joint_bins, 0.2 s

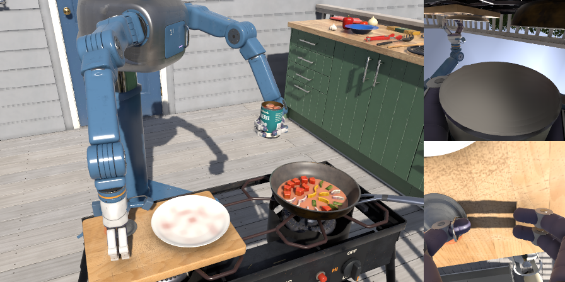R joints 106 62 43 -16 -56 3, 411 -732 795, 0 1 -100, 57 -82 -1, 49, tips 0 -37 131, 12 30 130, -12 29 130. L joints 88 -17 56 111 -78 118, 603 -165 873, 11 -99 2, 99 11 0, 17, tips 0 25 142, 12 -10 142, -12 -9 142. Torso joints 713. Camera 847 -1213 1394, -35 82 -46, 92 39 0

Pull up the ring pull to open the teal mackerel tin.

136 131 136 118 131 133 98 128 130 127 128 128 128 128 128 128 128 128 128 128 128 128 4 128 128 128 128 128 128 128 128 128 128
